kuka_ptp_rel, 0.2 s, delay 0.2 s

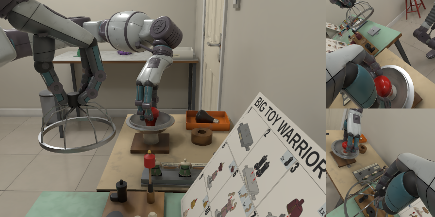R joints 144 34 -80 132 82 -76 63, 522 79 270, 0 0 -100, 76 65 1, 14, tips 21 40 153, 30 75 155, 6 73 155. L joints 152 83 -113 110 128 -78 -70, 571 406 123, -1 1 -100, 5 100 1, 60, tips 21 -18 153, 29 -98 155, 5 -99 155. Torso joints 282. Camera 803 -352 416, -23 91 -34, 97 24 -1

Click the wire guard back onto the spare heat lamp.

R: GRIP(0.0)
L: PTP_REL {A1 -1.13, A2 3.17, A3 2.23, A4 5.13, A5 -11.37, A6 5.10, A7 21.42}
